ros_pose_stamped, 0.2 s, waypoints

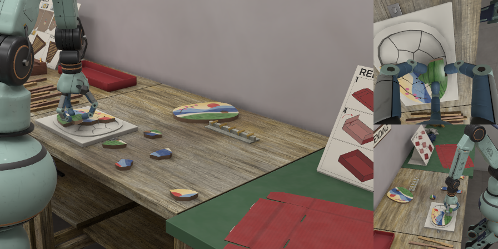R 268 200 48, 0 -1 -100, -78 62 -1, 37, tips 0 -27 133, 22 13 133, -23 13 132. Base. Camera -548 -1307 660, 60 72 -35, 77 -64 1
pose: {position: {x: 0.2680, y: 0.2005, z: 0.0480}, orientation: {x: 0.434, y: -0.901, z: 0.004, w: 0.001}}
gripper: {position: 0.0372}
thumb: {thumb_x: 0.0000, thumb_y: -0.0269, thumb_z: 0.1326}
index: {index_x: 0.0224, index_y: 0.0134, index_z: 0.1325}
middle: {middle_x: -0.0234, middle_y: 0.0129, middle_z: 0.1324}
base: {forward: 0.0000, left: 0.0000, turn_left: 0.000}

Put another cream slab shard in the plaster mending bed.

pose: {position: {x: 0.2602, y: 0.2106, z: 0.0399}, orientation: {x: 0.451, y: -0.893, z: 0.001, w: -0.001}}
gripper: {position: 0.0225}
thumb: {thumb_x: 0.0000, thumb_y: -0.0204, thumb_z: 0.1294}
index: {index_x: 0.0141, index_y: 0.0079, index_z: 0.1280}
middle: {middle_x: -0.0148, middle_y: 0.0077, middle_z: 0.1279}
